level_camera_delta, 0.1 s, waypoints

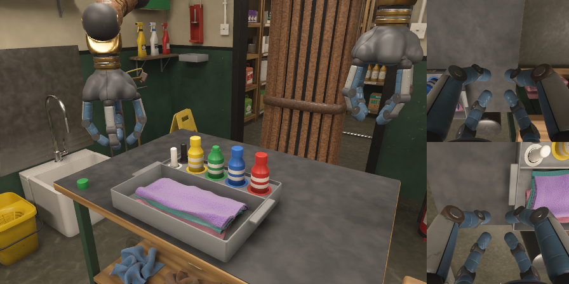R -251 275 714, 0 100 0, 19 0 -98, 43, tips 0 -31 179, 31 1 179, 0 31 179, -31 0 179. L 354 179 626, 0 100 0, 98 0 19, 40, tips 0 30 179, 30 0 179, 0 -30 178, -30 0 179. Base. Camera 428, 0 37 93, 100 0 0

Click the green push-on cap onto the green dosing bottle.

R474503502500500500499t500499500i500500500m500500500r500500500 L500501500500500500499t500500500i500500500m500500500r500500500 B500500500
